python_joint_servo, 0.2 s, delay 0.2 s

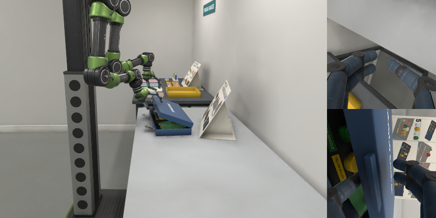R joints -66 -18 108 -16 -80 59, 340 38 948, 84 11 -52, 52 7 85, 37, tips 0 -28 145, 12 26 147, -12 26 147. L joints 51 -16 120 0 -111 -38, 320 433 982, 56 7 -83, -80 -24 -56, 15, tips 0 17 146, 12 -15 147, -12 -16 147. Torso joints 789. Base. Camera 383 -1708 1351, -1 97 -24, 100 1 1
right.servo_j([-1.149, -0.318, 1.888, -0.277, -1.403, 1.038])
right.gripper.move(0.037)
right.move_thumb(0.000, -0.028, 0.145)
right.move_index(0.012, 0.026, 0.147)
right.move_middle(-0.012, 0.026, 0.147)
left.servo_j([0.892, -0.286, 2.099, -0.006, -1.940, -0.658])
left.gripper.move(0.015)
left.move_thumb(0.000, 0.017, 0.146)
left.move_index(0.012, -0.015, 0.147)
left.move_middle(-0.012, -0.016, 0.147)
torso.move(0.789)
base.move(0.000, 0.000, 0.000)

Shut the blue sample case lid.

right.servo_j([-1.229, -0.336, 1.775, -0.346, -1.270, 1.163])
right.gripper.move(0.035)
right.move_thumb(0.000, -0.026, 0.145)
left.move_thumb(0.000, 0.016, 0.146)
left.move_index(0.012, -0.016, 0.147)
left.move_middle(-0.012, -0.015, 0.147)
